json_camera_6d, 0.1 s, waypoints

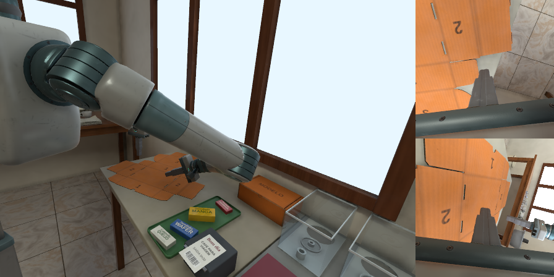R -207 185 1032, -83 28 48, -36 -93 -9, 0. L -432 95 1241, -8 95 30, -91 -20 37, 0. Base. Camera 556, 7 -95 -31
{"right": {"position": [-0.207, 0.185, 1.032], "rotation": [-0.419, 0.247, -0.874, -0.360, -0.929, -0.090], "gripper": 0.000}, "left": {"position": [-0.432, 0.095, 1.241], "rotation": [-0.414, 0.242, -0.877, -0.906, -0.195, 0.375], "gripper": 0.000}, "base": [0.000, 0.000, 0.000]}

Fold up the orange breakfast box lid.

{"right": {"position": [-0.207, 0.185, 1.032], "rotation": [-0.415, 0.251, -0.874, -0.365, -0.927, -0.093], "gripper": 0.000}, "left": {"position": [-0.433, 0.104, 1.244], "rotation": [-0.418, 0.247, -0.874, -0.906, -0.192, 0.378], "gripper": 0.000}, "base": [0.000, 0.000, 0.000]}
